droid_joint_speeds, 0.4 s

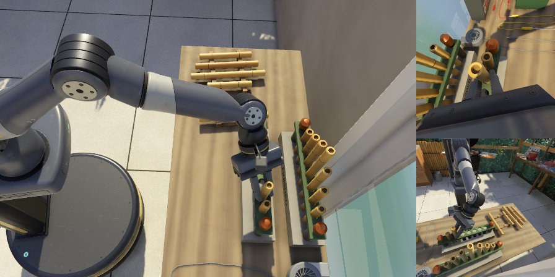R joints 8 60 49 137 -61 -95, 700 -227 136, 17 -63 -76, -96 -26 0, 21. Torso joints 478. Base. Camera 508 -436 903, 9 44 -89, 99 -15 3

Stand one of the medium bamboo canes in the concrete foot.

[0.00, 0.00, 0.00, 0.00, 0.00, 0.00, 0.68, 0.000, 0.000, 0.000, 0.000]
